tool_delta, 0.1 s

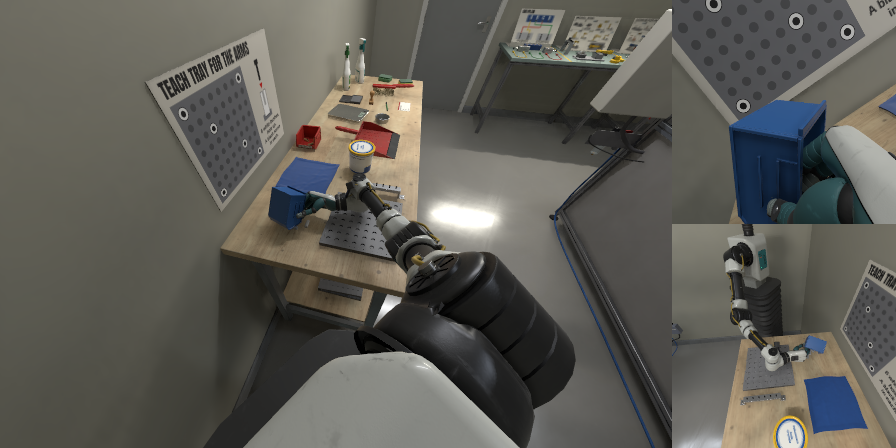R -130 570 517, -73 23 -64, -68 -15 72, 0, tips 16 41 124, 21 55 125, 3 50 125, -13 47 122, -28 49 110. Base. Head -43 50. Camera 1542, 0 77 64, 100 0 0

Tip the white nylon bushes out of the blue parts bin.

R500500501500500499500t498531483i499477488m502490495r501497499l500500500 B500500500
